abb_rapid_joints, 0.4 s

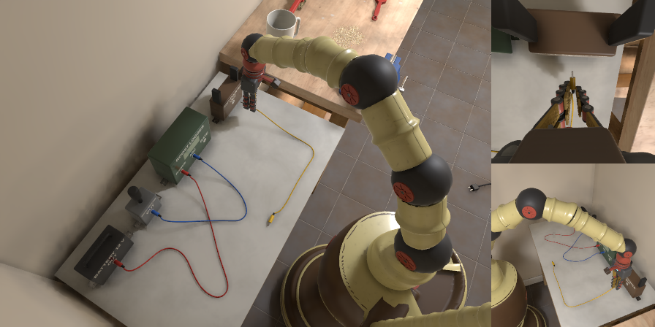R joints 13 31 19 73 0 54 -28, 712 -159 76, 3 -1 -100, 26 -96 2, 10. Torso joints 139. Base. Camera 235 444 1087, 29 -36 -89, -76 -65 1
MoveAbsJ [13.2,31.3,19.4,72.7,0.0,54.2,-28.5], vmax, fine, tool0;
g_MoveTo 10.3;
Set_torso [138.6];
Set_base [0.0,0.0,0.0];

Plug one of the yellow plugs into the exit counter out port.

MoveAbsJ [12.4,36.2,18.1,68.1,-0.1,57.2,-22.9], vmax, fine, tool0;
g_MoveTo 0.0;
Set_base [-0.1,0.0,0.0];
